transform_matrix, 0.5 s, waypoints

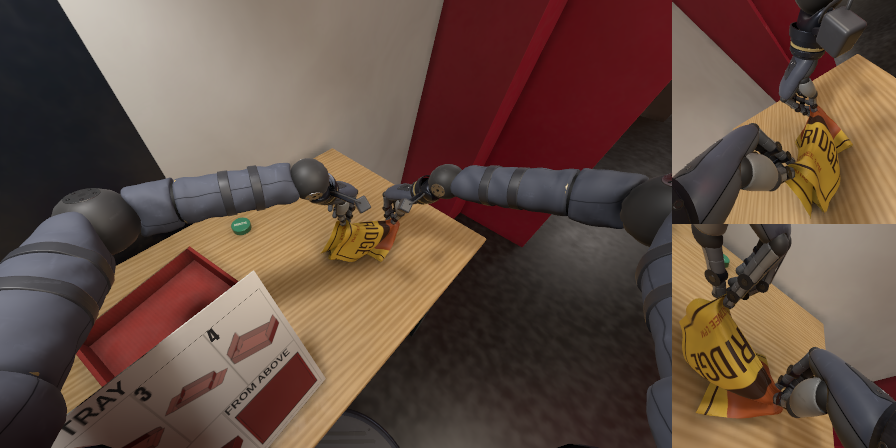R 639 -159 877, 0 0 -100, 79 61 0, 0, tips 15 39 125, 21 53 126, 3 52 127, -13 47 122, -28 49 109. L 582 -20 937, 0 0 -100, -85 53 0, 0, tips 16 -41 125, 24 -54 127, 4 -51 125, -13 -47 122, -28 -49 109. Base. Head 0 49. Camera 128 0 1437, 66 0 -75, 0 -100 0
right matrix: -0.609 0.793 -0.002 0.639 0.793 0.609 0.002 -0.159 0.003 0.000 -1.000 0.877; gripper: 0.000; thumb: 0.015 0.039 0.125; index: 0.021 0.053 0.126; middle: 0.003 0.052 0.127; ring: -0.013 0.047 0.122; little: -0.028 0.049 0.109
left matrix: -0.534 -0.845 0.001 0.582 -0.845 0.534 0.002 -0.020 -0.002 0.000 -1.000 0.937; gripper: 0.000; thumb: 0.016 -0.041 0.125; index: 0.024 -0.054 0.127; middle: 0.004 -0.051 0.125; ring: -0.013 -0.047 0.122; little: -0.028 -0.049 0.109
base: 0.000 0.000 0.000
head: -0.001 0.852

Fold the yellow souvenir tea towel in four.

right matrix: -0.609 0.793 0.001 0.640 0.793 0.609 0.001 -0.160 0.000 0.001 -1.000 0.860; gripper: 0.055; thumb: 0.015 0.011 0.124; index: 0.021 0.081 0.125; middle: 0.004 0.079 0.126; ring: -0.013 0.078 0.122; little: -0.028 0.081 0.109
left matrix: -0.535 -0.845 0.002 0.582 -0.845 0.535 0.000 -0.014 -0.001 -0.002 -1.000 0.955; thumb: 0.019 -0.072 0.110; index: 0.019 -0.033 0.118; middle: 0.005 -0.044 0.121; ring: -0.012 -0.047 0.122
head: -0.001 0.855
